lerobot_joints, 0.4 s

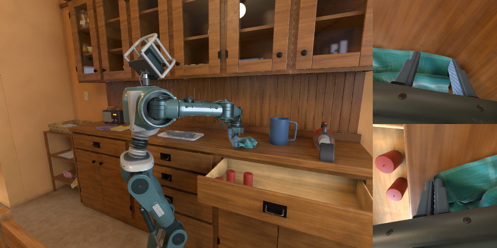R joints 86 12 -97 63 -90 81 -98, 556 -54 209, 0 0 -100, 51 86 0, 2. L joints 82 11 -87 41 84 -85 5, 623 135 213, 0 0 -100, 43 90 0, 48. Torso joints 440. Base. Camera -118 -1133 599, 30 93 -20, 95 -31 -3
{"right_j1.pos": 85.7, "right_j2.pos": 11.8, "right_j3.pos": -97.3, "right_j4.pos": 62.9, "right_j5.pos": -89.8, "right_j6.pos": 80.9, "right_j7.pos": -98.3, "right_grip.pos": 2, "left_j1.pos": 82.1, "left_j2.pos": 11.1, "left_j3.pos": -86.9, "left_j4.pos": 41.4, "left_j5.pos": 83.8, "left_j6.pos": -85.1, "left_j7.pos": 4.7, "left_grip.pos": 43, "t1.pos": 440.3, "forward.pos": 0.0, "left.pos": 0.0, "turn_left.pos": 0.0}

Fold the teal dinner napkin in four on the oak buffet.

{"right_j1.pos": 85.7, "right_j2.pos": 11.8, "right_j3.pos": -97.3, "right_j4.pos": 62.9, "right_j5.pos": -89.8, "right_j6.pos": 80.9, "right_j7.pos": -98.2, "right_grip.pos": 3, "left_j1.pos": 81.1, "left_j2.pos": 10.8, "left_j3.pos": -87.0, "left_j4.pos": 40.8, "left_j5.pos": 83.3, "left_j6.pos": -84.1, "left_j7.pos": 4.4, "left_grip.pos": 43, "t1.pos": 440.3, "forward.pos": 0.0, "left.pos": 0.0, "turn_left.pos": 0.0}
